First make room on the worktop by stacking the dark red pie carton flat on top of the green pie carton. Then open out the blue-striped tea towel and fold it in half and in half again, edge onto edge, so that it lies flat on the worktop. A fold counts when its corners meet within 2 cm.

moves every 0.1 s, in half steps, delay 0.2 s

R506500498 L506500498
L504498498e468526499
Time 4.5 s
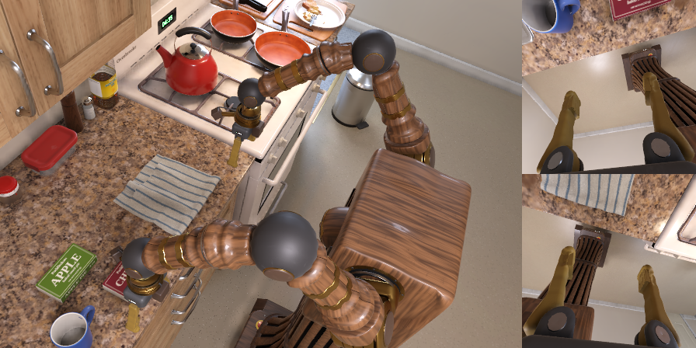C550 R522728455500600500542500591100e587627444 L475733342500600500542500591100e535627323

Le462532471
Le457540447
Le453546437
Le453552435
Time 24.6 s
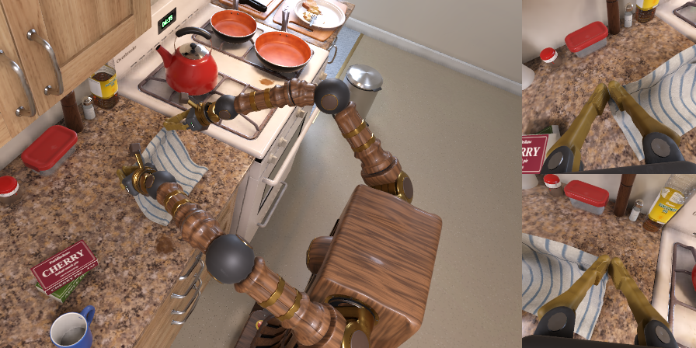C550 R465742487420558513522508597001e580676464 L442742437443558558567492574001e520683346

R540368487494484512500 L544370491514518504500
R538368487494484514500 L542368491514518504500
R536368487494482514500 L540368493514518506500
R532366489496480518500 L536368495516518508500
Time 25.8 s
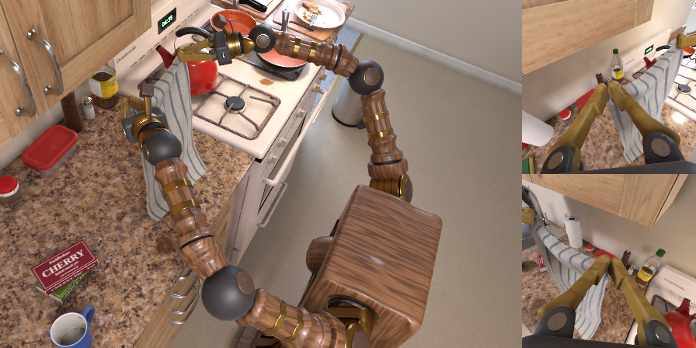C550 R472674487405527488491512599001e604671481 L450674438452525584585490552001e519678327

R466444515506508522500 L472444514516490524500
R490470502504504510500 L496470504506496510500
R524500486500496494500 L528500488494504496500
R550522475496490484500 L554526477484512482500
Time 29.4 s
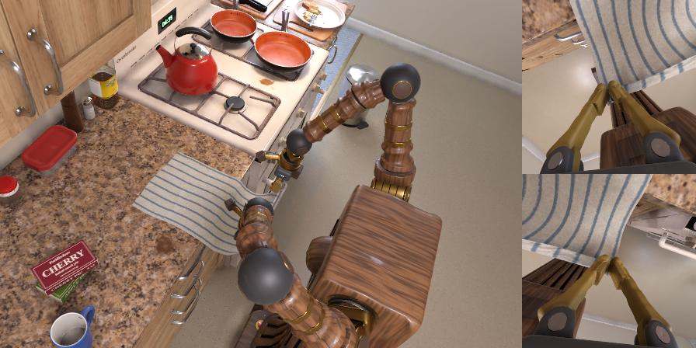C550 R553763451488599499536505593001e615652454 L529763400495599515552489585001e534663328

R500440500500500512500e527518558 L500440502508500508500
R500458500500500508500e509526568 L500458502506500506500
R498468502502500508500e497520550 L500476502
hold
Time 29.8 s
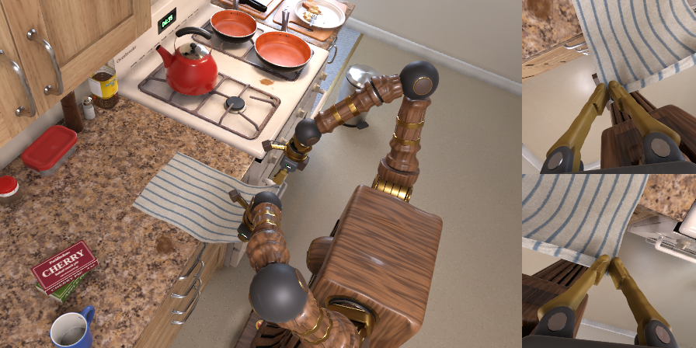C550 R553751451480598498535508593000e627651458 L528750400490597522553487584001e538660320

hold
R500486500 L504498498
hold
hold
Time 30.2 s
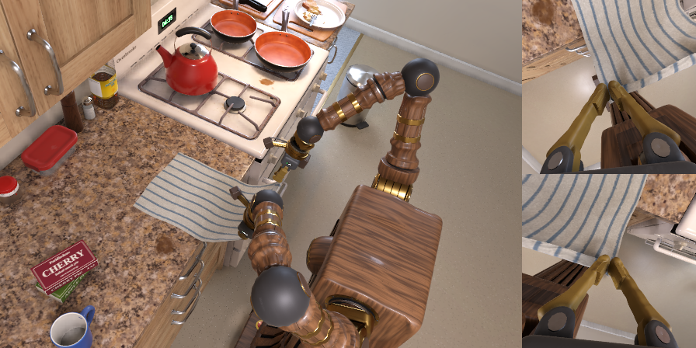C550 R552749451479598499535509593000e630653463 L528748400489597523554486583001e539659319

hold
R500486500
R500482500
R500478500e480508514
R500478500
hold
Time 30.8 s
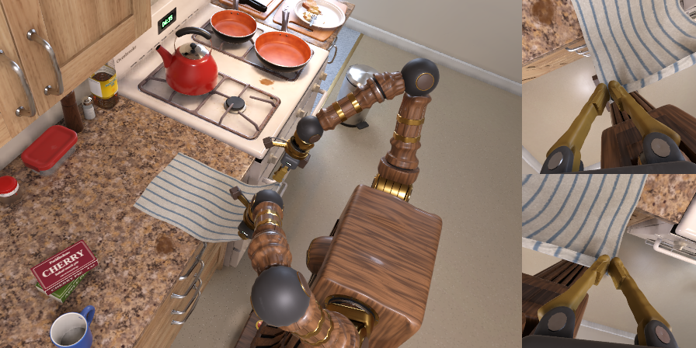C550 R552749451479598499535509593000e630653464 L528748400489597523554486583001e539659319

hold
hold
R496482506502500510500e482510518 L498496504504500504500
R490478512502502516500e491518532 L490490510508498508500
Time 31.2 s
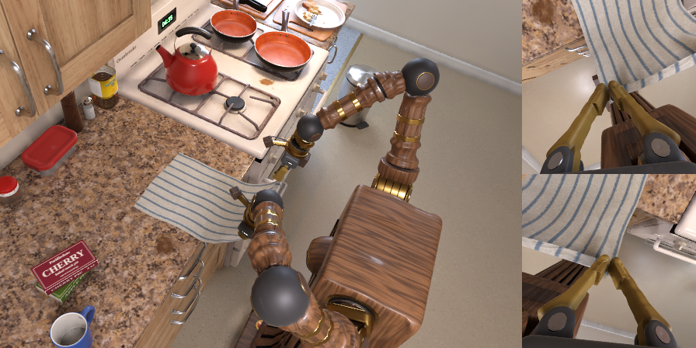C550 R552748451479598499535509593000e631653465 L528748400489597523554486583001e539659319

R476468524502504526500e501526548 L474482520516496516500
R461460533503506534500e503532554 L458474531524494522500
R443450539503506542500e499526546 L443464537528494526500
R429446539505506546500e488518528 L431460537530494530500
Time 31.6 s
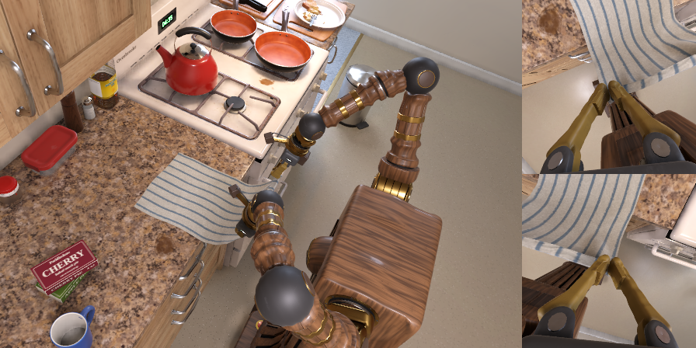C550 R550747453473596499535511593001e633655469 L526747402485595527553485583001e540659319

R423444539507506548500e476504506 L423458537533494531500
R421446537507508548500e466494491 L421460535533492533500
R425452535505508544500 L425466533531492532500e519490556
R429462533505508542500 L430476531529492532500e491506552
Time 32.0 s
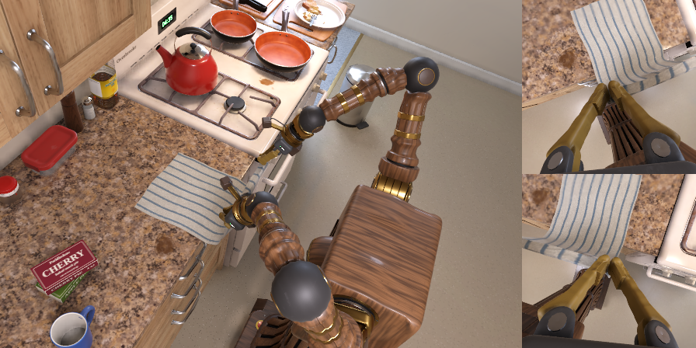C550 R537740461449586502535519592000e636659474 L512740410466583544553478582001e546655319

R432476529503506536500 L434488529526492528500e438532531
R434486525503506532500e380458362 L436496527526490528500e400556514
R434494527501508532500e343474325 L432502531526490526500
R428508531501508532500e320508349 L427512535528490526500
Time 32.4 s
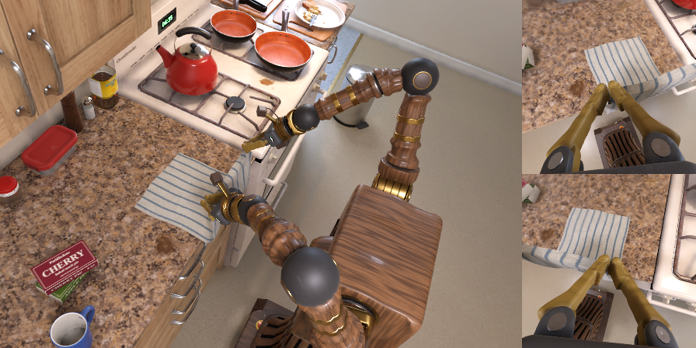C550 R526736467432573505534525591000e630654465 L501736415452569554554475581001e550653325

R419530535499508532500 L417528539530490522500
R409548541494506528500 L411548543528492514500
R409566541492504518500 L409566541522496506500
R415580537488500508500 L413578537514500498500
